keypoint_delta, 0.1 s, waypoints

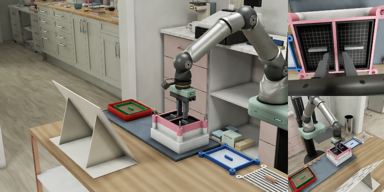R 146 646 1615, 0 100 0, -58 0 82, 26. Base. Camera 771, -1 33 94, 100 2 0

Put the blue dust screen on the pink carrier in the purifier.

R510468490505501506493501495 B500500500
